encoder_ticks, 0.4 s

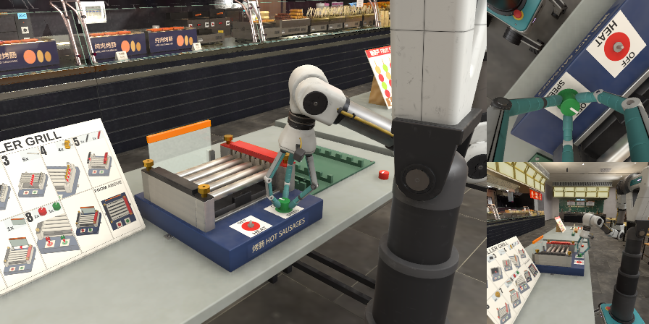R joints -8 17 -33 133 3 -109 35, 342 -143 856, 18 -1 -98, 98 5 18, 23, tips 0 -16 197, 17 9 198, -16 9 198. Torso joints 489. Base. Camera -140 641 1326, 57 -73 -37, -80 -61 -2
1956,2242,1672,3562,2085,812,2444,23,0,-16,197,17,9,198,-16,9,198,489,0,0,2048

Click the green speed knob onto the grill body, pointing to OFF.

1961,2240,1673,3567,2088,797,2443,8,0,5,190,-13,-7,185,14,-8,185,489,0,0,2048
